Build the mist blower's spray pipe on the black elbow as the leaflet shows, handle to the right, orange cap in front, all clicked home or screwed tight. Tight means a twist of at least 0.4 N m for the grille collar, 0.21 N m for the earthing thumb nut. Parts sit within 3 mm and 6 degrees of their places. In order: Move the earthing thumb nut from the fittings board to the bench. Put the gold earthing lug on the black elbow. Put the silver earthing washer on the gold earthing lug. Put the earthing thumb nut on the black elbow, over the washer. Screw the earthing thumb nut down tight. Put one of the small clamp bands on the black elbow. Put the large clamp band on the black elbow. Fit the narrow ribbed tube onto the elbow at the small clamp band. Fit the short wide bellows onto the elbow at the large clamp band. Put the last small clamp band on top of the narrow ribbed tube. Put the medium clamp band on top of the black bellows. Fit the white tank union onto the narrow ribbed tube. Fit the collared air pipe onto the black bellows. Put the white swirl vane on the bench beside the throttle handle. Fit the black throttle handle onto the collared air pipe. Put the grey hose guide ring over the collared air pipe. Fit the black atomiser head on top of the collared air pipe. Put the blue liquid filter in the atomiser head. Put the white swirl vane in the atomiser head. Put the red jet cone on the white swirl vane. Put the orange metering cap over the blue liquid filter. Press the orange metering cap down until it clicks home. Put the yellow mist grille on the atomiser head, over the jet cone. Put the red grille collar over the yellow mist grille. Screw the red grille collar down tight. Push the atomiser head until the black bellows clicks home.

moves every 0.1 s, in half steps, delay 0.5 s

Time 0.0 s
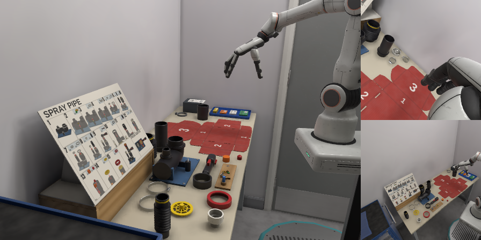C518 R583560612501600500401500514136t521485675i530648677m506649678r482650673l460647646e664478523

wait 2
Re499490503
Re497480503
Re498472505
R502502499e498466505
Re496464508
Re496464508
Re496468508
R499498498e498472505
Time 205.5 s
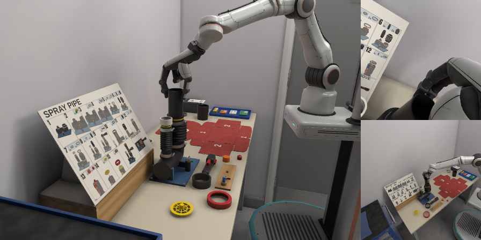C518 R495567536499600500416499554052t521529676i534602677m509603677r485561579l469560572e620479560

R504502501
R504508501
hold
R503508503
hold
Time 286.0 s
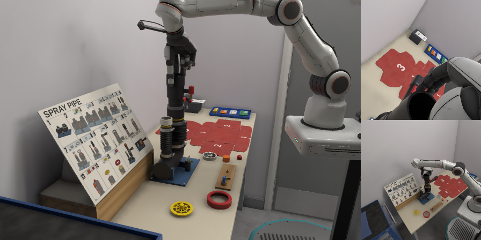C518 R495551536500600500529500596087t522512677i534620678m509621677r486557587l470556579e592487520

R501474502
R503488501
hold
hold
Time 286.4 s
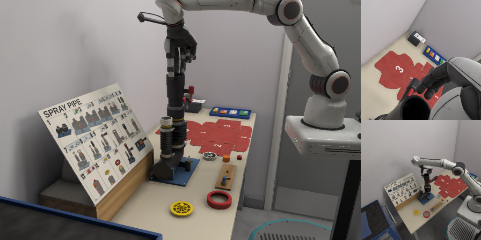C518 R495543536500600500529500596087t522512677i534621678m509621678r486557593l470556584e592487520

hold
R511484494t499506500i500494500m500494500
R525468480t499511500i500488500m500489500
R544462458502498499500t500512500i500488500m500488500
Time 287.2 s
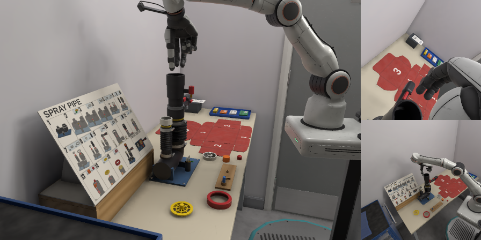C518 R497533533500600499529501596075t521518677i534614678m509615678r486557594l470556584e593486520

R558592443501500497500t500510500i500488500m500488500
R557596445501498497500t500511500i500495500m500494499
R557594447502498499500t500510500i500495500m500496499
R554596450502500499500t501509498i499494499m500494498r500500499l500500499
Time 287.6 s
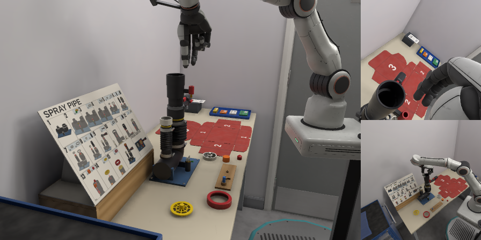C518 R509533521500600502527498596049t521529677i534600678m509600678r486557594l470556584e602480517

R549596454501500497500t500501500i500498500m500499500r499500500l500500501
R543602461501498497500t500504499i500498500m500499500l501500500
R538606465502498499500t501516495i499493497m499494497r500501497l500500497
R534610471t500502500i500499500m499500500r501500500l501500500
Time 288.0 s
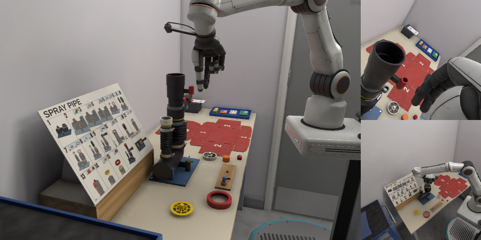C518 R522557507501600505526495596022t522544677i534588678m509587678r486557594l470556584e610476513

R530612472501498497500t499495502i501504501m500503502r500500501l500500501
R529614475
R529610475500498500500
R528600477500498500500m500501500
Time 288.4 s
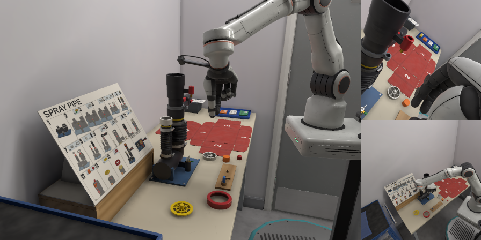C518 R531580498501600508525492596009t522552675i533582677m509582676r485557593l470556584e609478507

R520586480500500500500
R515568488500500500500
R507546495
R504522501
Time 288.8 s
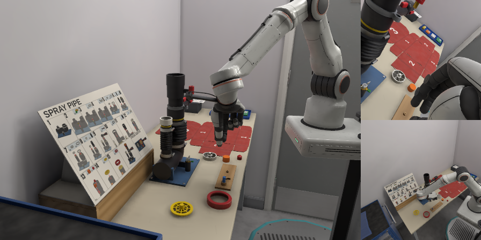C518 R536602492502600510524490597016t521548677i534586678m509585678r486557594l469556585e605483501

hold
hold
hold
hold
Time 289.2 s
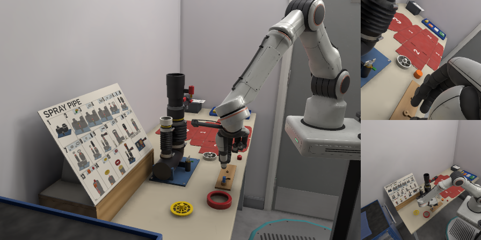C518 R540620488502599511524488596017t521547677i534586678m509586678r486557594l469556585e599491493

R501498502
hold
R500498500
hold
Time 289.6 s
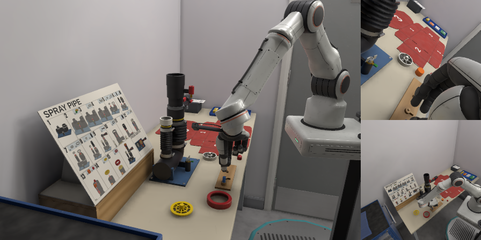C518 R540622488502599511523489597017t521547677i534586678m509586678r486557594l469556585e598492493

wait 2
R504516501
R504532501
R504542501
R504542501
R504538501
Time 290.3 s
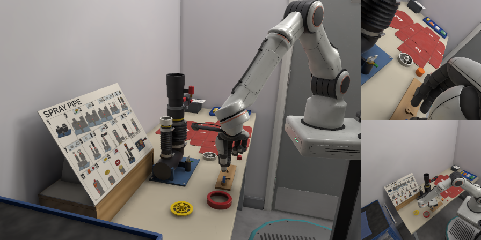C518 R540622488502599511523489597017t521547677i534586678m509586678r486557594l469556585e598492493

R504530501
R503516501
hold
hold
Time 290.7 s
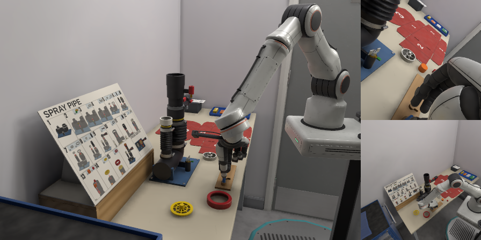C518 R541629488503599511523489597017t521547677i534586678m509586678r486557594l469556585e596496491

Rt500503500i500497500m500497500
Rt500506500i500495500m500495500
Ri500495500m500495500
Rt500505500i500494500m500494500
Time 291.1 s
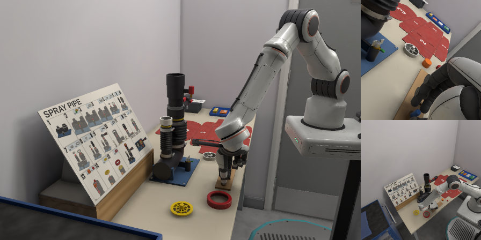C518 R541635487502599511523489597017t521547677i534586678m509586678r486557594l469556585e594499489

Rt500505500i500494500m500494500
Rt500505500i499494500m500494500
Rt500503499i499498499m500499499
Rt501507497i499497498m500498498r500500498l501500498
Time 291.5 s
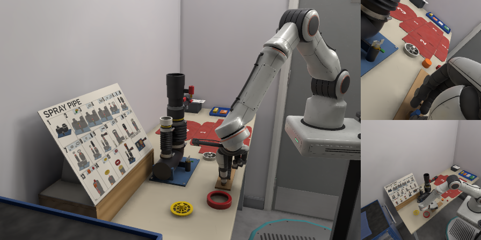C518 R541635487502599510523489597010t521551677i534583678m509582678r486557594l469556585e594499489

Rt502512495i499495497m500497497r500500496l501501496
Rt502512496m500496498r500500496
Ri498493498m500496498r500500496l501501496
Rr500500496l501501497
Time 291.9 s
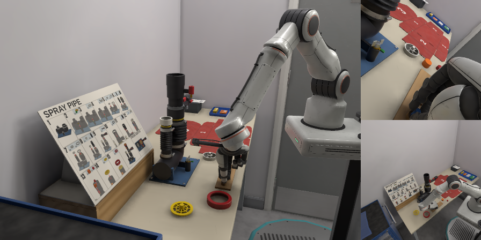C518 R541635487502599510523489597001t521554678i534578679m509576679r486557594l469556585e594499489

R501496502t501510497i498493498r500501496l501501497
R501482502r500501496l500501497
R501468502
R503462501m500496498r500501496l500501497
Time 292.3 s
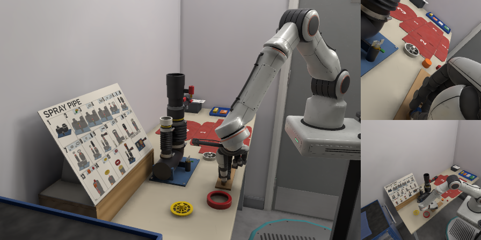C518 R541635487502599510523489597000t521557676i534578678m509575677r486557590l470556581e594499489

R503464501
R503478501r500501497l500501497
Rr499502498
Rt501509497i498494498m499497499r499502498
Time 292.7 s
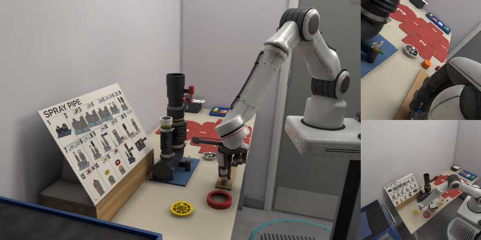C518 R541632488502599510523489597000t521557676i534578678m509575677r486558584l469558576e595497490

Rt501507498i499495498m499498499
R501494502r500501499
R499476504
R498452507
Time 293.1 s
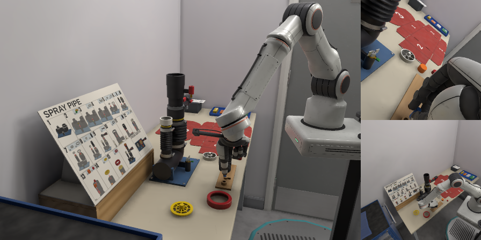C518 R541627487502599510523489597000t521557676i534578678m509575677r486559581l469559573e597495491

R494424513499500503500
R490402519t501508497
R489388521499500503500t501509497i498494498m500497499
R487384522499500504500t501510497
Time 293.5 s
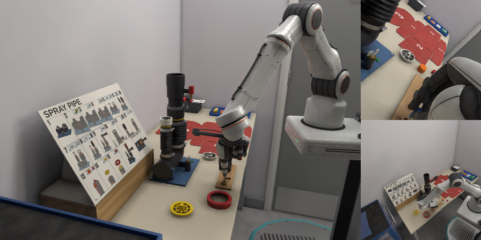C518 R541626488503599511523489597000t521557676i534578678m508575677r486561580l469559572e597495491

R486378524
R486380524501500504500
R486380524t501510497i498493498
R486380524501500504500
